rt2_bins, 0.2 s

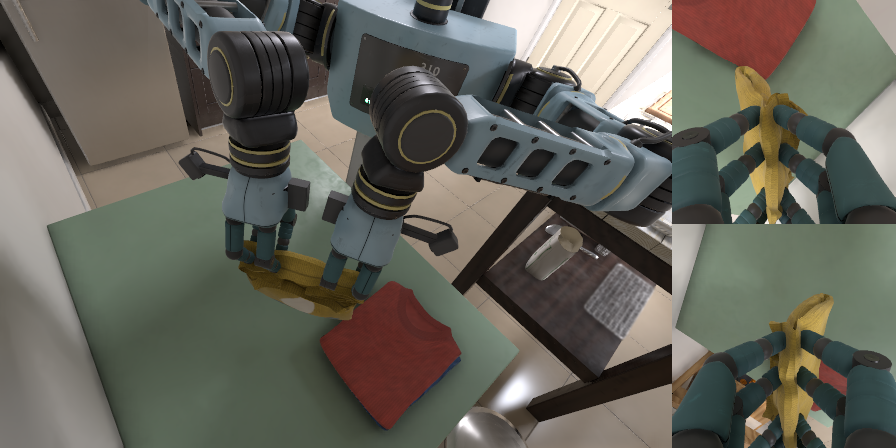R 531 -69 235, 18 9 -98, -98 -10 -19, 5, tips 18 -4 129, 19 18 129, -19 15 130, -19 -6 130. L 524 39 238, 19 -5 -98, 98 11 18, 5, tips 20 -3 128, 19 -23 130, -19 -21 130, -19 -1 129. Base. Camera 739 58 596, -64 -13 -76, -36 92 14

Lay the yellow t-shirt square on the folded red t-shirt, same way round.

0 134 137 128 128 125 108 255 128 128 128 128 128 128 128 128 128 128 128 128 142 136 129 128 125 108 255 128 128 128 128 128 128 128 128 128 128 128 128 128 128 128
